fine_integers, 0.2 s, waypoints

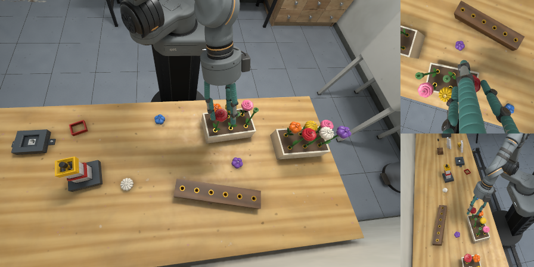R 470 124 198, 34 19 -92, 83 -52 19, 61. Base. Camera 764 -32 730, -40 12 -91, 10 99 9
47012,12403,19829,26677,15365,6257,6072,0,0,0

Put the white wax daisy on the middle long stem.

46932,12164,20437,26689,15368,6255,6075,2,4,0
